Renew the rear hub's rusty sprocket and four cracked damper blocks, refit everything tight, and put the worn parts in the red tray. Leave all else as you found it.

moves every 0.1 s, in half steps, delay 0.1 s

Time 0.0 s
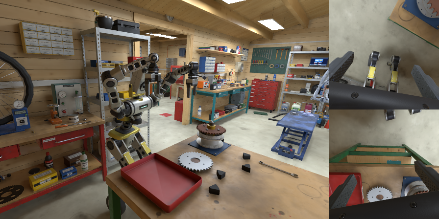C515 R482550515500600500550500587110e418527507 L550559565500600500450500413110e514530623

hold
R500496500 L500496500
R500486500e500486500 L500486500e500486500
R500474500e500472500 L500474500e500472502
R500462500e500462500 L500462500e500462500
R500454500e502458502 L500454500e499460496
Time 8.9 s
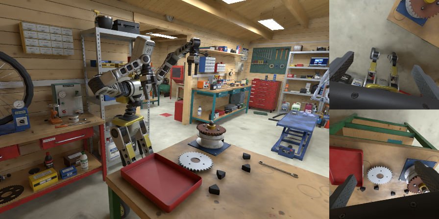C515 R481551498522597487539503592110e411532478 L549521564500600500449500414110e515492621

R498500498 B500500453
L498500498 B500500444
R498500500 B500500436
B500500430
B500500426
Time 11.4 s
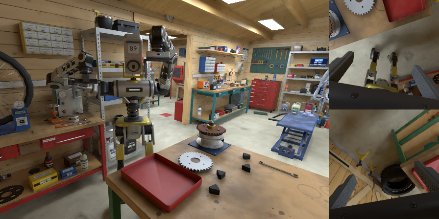C515 R395551476506597475593504536110e333532512 L490521473500600500403500477110e508492538

B562500500
B558500500
B552500500
B542500500
B531500500
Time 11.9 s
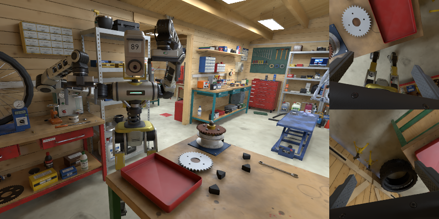C515 R403551444506597475593504536110e340532480 L498521441500600500403500477110e515492506

B519500500
B507500501
B500500506
B498500514
B499500524
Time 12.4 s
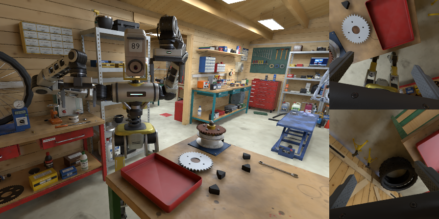C515 R406551435506597475593504537110e343532471 L501521432500600500403500476110e518492498

B501500534
L502500500 B501500543
B501500550
R502500500 B500500557
B500500564
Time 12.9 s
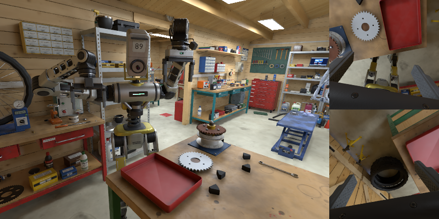C515 R421551430509597476587504549110e354532457 L515521441500600500407500463110e523492508

L502500500 B500500569
B500500574
B500500578
B500500580
R502500500 B500500581
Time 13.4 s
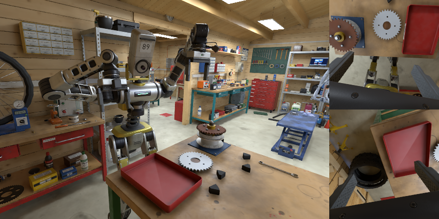C515 R452551427515597479571504570110e380532435 L540521462500600500420500440110e530492528

B500500582
B500500582
B500500579
B500500576
B500500572
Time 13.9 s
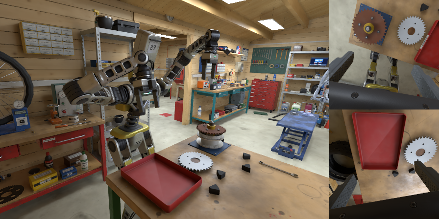C515 R487551433521597485547504588110e416532419 L560521493500600500442500419110e531492553

B500500568
R498500500 B500500562
B500500555
B500500547
B500500538
